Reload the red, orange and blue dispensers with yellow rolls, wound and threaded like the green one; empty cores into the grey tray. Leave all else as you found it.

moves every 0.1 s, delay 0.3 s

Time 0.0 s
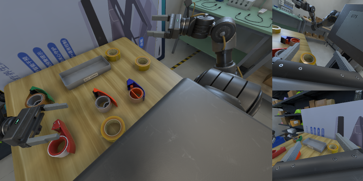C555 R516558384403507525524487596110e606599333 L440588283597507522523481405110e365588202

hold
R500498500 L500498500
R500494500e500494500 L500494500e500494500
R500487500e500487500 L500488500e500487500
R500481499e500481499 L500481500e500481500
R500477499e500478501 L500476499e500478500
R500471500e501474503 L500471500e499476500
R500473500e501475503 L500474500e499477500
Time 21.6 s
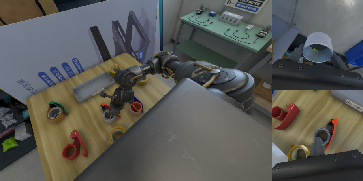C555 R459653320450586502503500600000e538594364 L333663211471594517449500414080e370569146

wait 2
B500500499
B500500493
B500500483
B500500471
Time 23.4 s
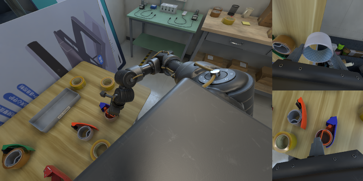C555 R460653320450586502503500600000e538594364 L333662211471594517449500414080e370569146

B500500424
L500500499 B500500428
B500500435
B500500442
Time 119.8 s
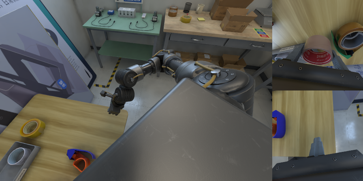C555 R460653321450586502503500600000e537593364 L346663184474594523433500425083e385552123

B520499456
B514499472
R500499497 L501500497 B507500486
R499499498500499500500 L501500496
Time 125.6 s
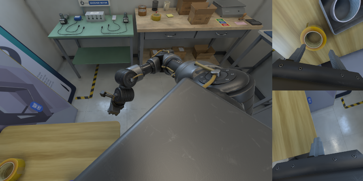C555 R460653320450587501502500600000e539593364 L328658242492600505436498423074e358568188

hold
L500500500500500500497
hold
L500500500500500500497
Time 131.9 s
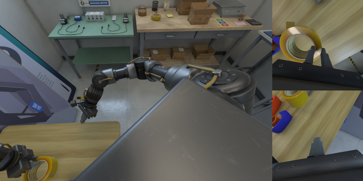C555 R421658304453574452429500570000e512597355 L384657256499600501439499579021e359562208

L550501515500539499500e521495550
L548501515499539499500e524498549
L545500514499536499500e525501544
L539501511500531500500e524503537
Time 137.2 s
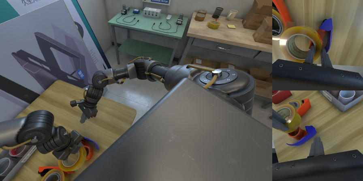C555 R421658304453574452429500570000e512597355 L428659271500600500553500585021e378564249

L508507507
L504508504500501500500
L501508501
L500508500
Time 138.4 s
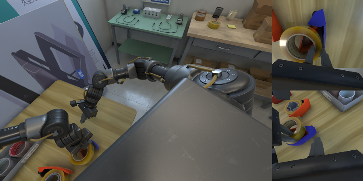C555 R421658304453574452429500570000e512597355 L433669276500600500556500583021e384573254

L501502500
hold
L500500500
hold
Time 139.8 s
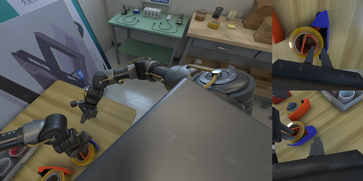C555 R421658303452574453430500572000e513599355 L431670273497600505556497583021e382573251

R506515472497516505500 L482494476510500505500
R506515475497514505500 L483494478509500505500
R505515481498511504500 L486496481508499504500
R504514488499507502500 L490497487506500503497
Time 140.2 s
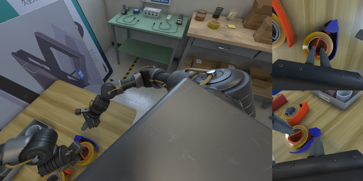C555 R423663294440569460444499583000e521610349 L424667264491598519556490582015e375573242

R502513494499503501500 L494498492
R500511498 L496499496501500501500
R500510499
R500508500 L500500500
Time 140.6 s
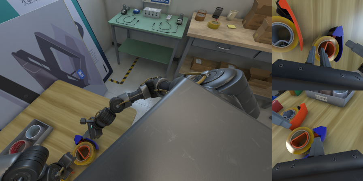C555 R425670286431565468458500591000e528620341 L418665256485594530557484581015e370574234

R502509501
R502510501
hold
R502510501501500498500
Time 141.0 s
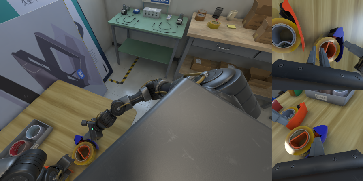C555 R425672285430563468458500591000e529622339 L417664255484594531557483581012e369575233

R502510501
hold
hold
hold
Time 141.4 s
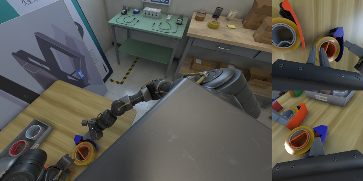C555 R425672285429563468458500591000e529622339 L417664255484594531557483581012e369575233

L498501501
hold
hold
L499500501
hold
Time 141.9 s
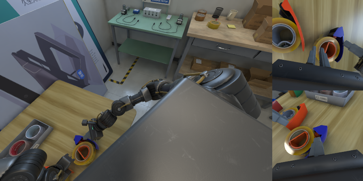C555 R425672285429562468459499591000e530622339 L417664255484594531557483581012e369575233

hold
L498502503499500499500
L496503506497501498500
L492506510493502497500
L489508514490503496500
L486510519488504494500
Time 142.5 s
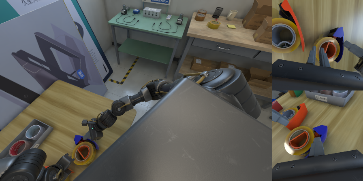C555 R425672285429562468459499591000e530622339 L417664255484594530557483581012e369575232

L485510521487504494500
L485510521487504494500
L487511518488503494500
L490511513491502496500
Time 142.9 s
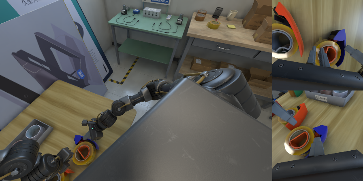C555 R425672285429562468459499591000e530622339 L413668261490598519559490580012e367572229

L493512509494502497500
L497512504
L498513501
L499512500
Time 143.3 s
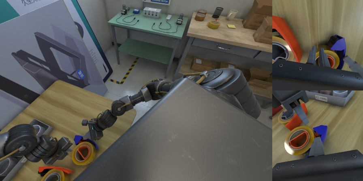C555 R425672285429562468459499591000e530622339 L407672268498600503562499578012e368571233

L499510501
L499507501
L500505501
hold
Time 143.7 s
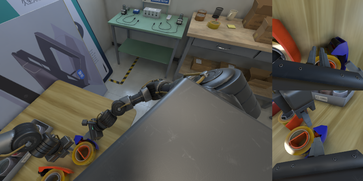C555 R425672285429562468459499591000e530622339 L407677269500600500563500577012e370574234

hold
hold
L499500500500500500488
hold
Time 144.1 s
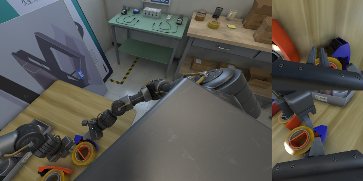C555 R425672285429562468459499591000e530622339 L407679269500600500563500577012e370576234

hold
hold
hold
hold
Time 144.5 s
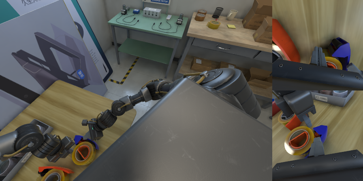C555 R425672285429562468459499591000e530622339 L407679269500600500563500577000e370576234

L498501501
L497501502
L494500505500499500500e500496503
L491500508
L487500514500497500500
L485501518500496500500
L482500524500495500500
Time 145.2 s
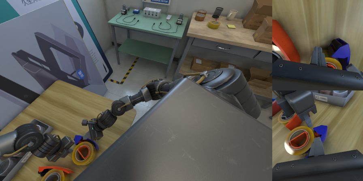C555 R425672285429562468459499591000e530622339 L406679269500600500563500578000e370575234

L480500527500494500500
L479499529500494500500
L480500528500494501500
L481500526500494501500
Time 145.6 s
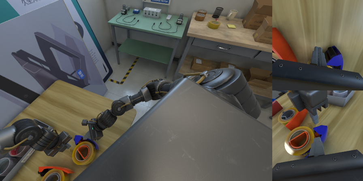C555 R425671285429562468459499591000e530622339 L400679276500600500559500581000e371574236

L484500523500494500500
L487500518500496500500
L492501512500497500500
L498501504500496501500
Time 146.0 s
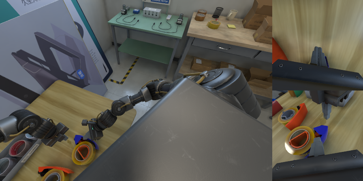C555 R425671285429562468459499591000e530622339 L393678287499600500552501586000e374573242

L504501496501494501500
L509501489501492500500
L512501484500489500500e494501490
L515501482500487500500
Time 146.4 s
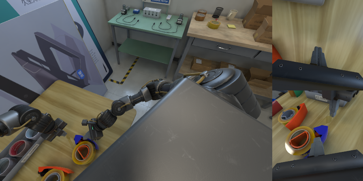C555 R425671285429562468459499591000e530622339 L389678292500600499547501588000e376574245

L516501483500487500500
L517501484500489500500
L515501487500491500500
L512501491500494499500
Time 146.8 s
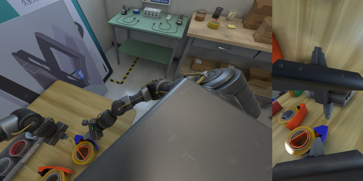C555 R425672285429562468459499591000e530622339 L394679286499600500534500594000e374575241

L510501494
L507501498
L504501500
hold
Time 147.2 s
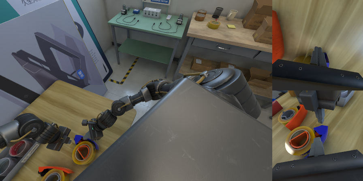C555 R425672285429562468459499591000e530622339 L401679281499600500521500598000e373577238

L500500500
hold
hold
hold
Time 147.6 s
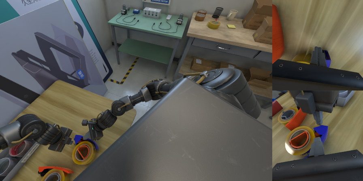C555 R425672285429562468459499591000e530622339 L403679280499600500520500598000e373578238

L500501502
hold
L501501503
L502501503
L503501504500501500500
L503501504
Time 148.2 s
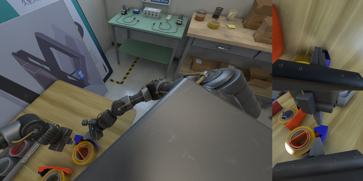C555 R425672285429562468459499591000e530622339 L403679280499600500520500598000e373578238

L502501504
L501501503500501500500
hold
L500501502500500500500
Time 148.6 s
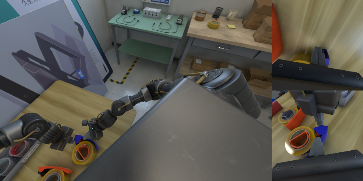C555 R425672285429562468459499591000e530622339 L404679281499600500521500598000e374578239

hold
hold
L499501501500500500500
hold
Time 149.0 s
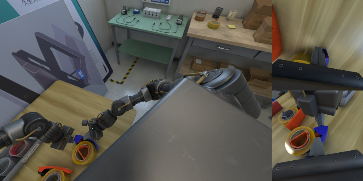C555 R425672285429562468459499591000e530622339 L405679282499600500522500597000e375578240

hold
hold
hold
L500500500500500500513
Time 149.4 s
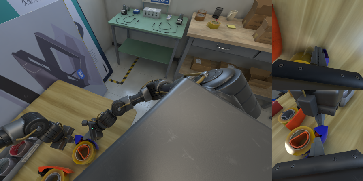C555 R425672285429562468459499591000e530622339 L404679282499600500522500597000e375578240

hold
hold
hold
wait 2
L498500501
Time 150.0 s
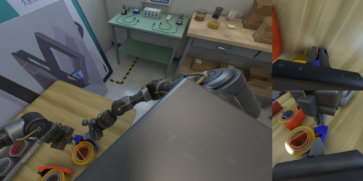C555 R425672285429562468459499591000e530622339 L404679282499600500522500597013e375578240

L496500502
L492498502
L490497500
L490497494500499499500
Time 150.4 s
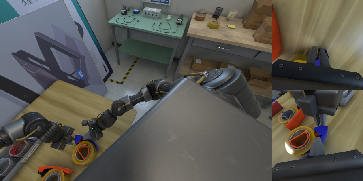C555 R425672285429562468459499591000e530622339 L404679282499600500522500597013e375578240

L492498487
L497498480500496500500
L503499477500493500500
L510501476500489500500
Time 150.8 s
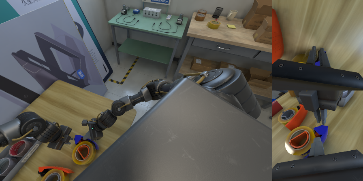C555 R425672285429562468459499591000e530622339 L401678281499600500522500598013e373577238

L514503477500487499500
L517503482500489499500
L516502488500492499500
L514501495500495500500
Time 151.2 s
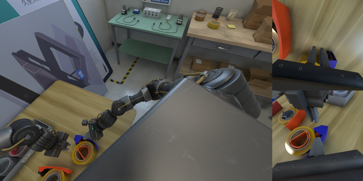C555 R425672285429562468459499591000e530622339 L402677273499600500513500599013e370577232

L512501499
L510501503
L508501504
L506501504
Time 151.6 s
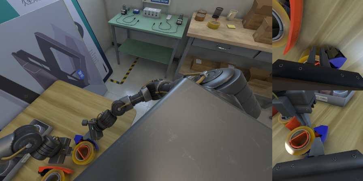C555 R425672285429562468459499591000e530622339 L409678267500600501500499600013e370580230

L504501502
hold
L502501501
hold
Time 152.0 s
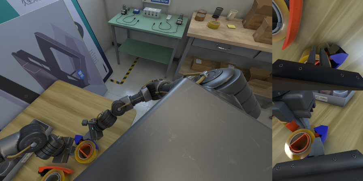C555 R425672285429562468459499591000e530622339 L412678268499600500500500600013e371581232

hold
R502507501 L501500501
R502504501 L499498501
R502497502 L497492501
R503489504501501498500 L495484500
R508480509501504497500 L493477499500502501500e493480500
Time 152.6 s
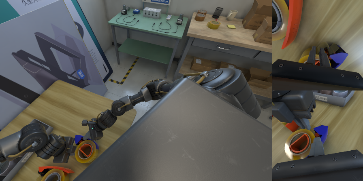C555 R425672285429563468458499591000e530622339 L413678268499600500500500600013e372582232

R515476515501506495540 L491471497501505502540e491475499
R523476523501509493540 L487471494502510504540e490475495
R529477531502511491540 L482473491503516506540e489471493
R534477535502513489540 L476478487504522509540e488468490
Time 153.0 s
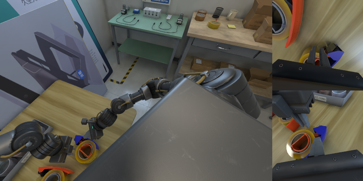C555 R427668286430565470461500592000e531620341 L411672268499600501501499600013e370577232

R536476538502514489540 L472481485505526510540e487474481
R537477537502514489540 L471483484506528511540e486482471
R537477537502514488533 L470483484506529511533
R534478535502513489500 L470482483506529511500e486492451
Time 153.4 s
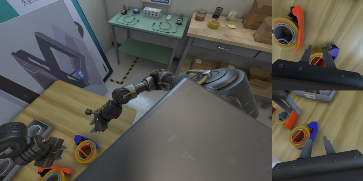C555 R438658298435573482475502597042e535612351 L404661264491599506522496597043e365565229

R529482530502511490500e486455524 L471484484506527511500e487498441
R522487522502508492500e487461518 L475485486506525510500
R514492514501505494500e490470512 L479487488505522509500
R507497507501503497500e494484506 L484490491503516507500
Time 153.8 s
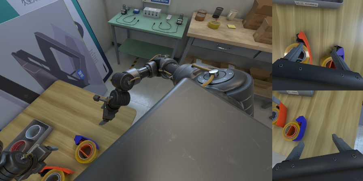C555 R452648312443582495494502600089e534596362 L392653258481596520559495581090e359559214

R503500503 L490494495502510505500
L496497499
L499499500
hold
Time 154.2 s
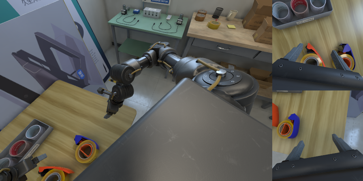C555 R459644319449586501503500600089e531585368 L383648253477592532581499559090e357559192

hold
hold
L500500500500501500500
hold
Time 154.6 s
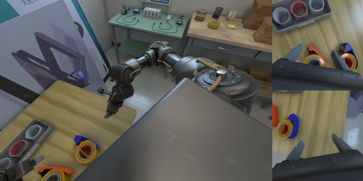C555 R459645319450586502503500600089e530584367 L382648252477591534583500556090e357559188

hold
hold
hold
hold
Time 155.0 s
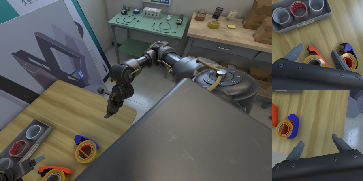C555 R459645319450586502503499600089e530584367 L382648252477591534583500555090e357559188

hold
hold
hold
hold
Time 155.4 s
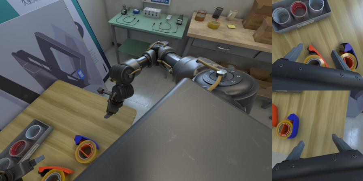C555 R459645319450586502503499600089e530584368 L382648252477591534583500555090e357559188

hold
hold
hold
hold
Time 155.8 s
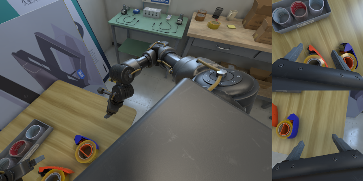C555 R459645319450586502503499600089e530584367 L382648252477591534583500555090e357559188

done
